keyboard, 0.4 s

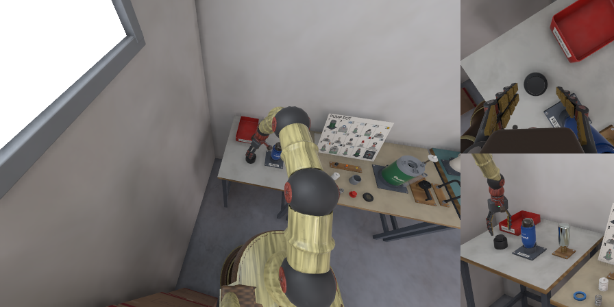R 158 1013 684, -10 99 13, 66 -3 75, 88. Camera 1903, 0 84 55, 100 0 0

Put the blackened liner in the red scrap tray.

> d44 r77 s9 i8 e12 j7
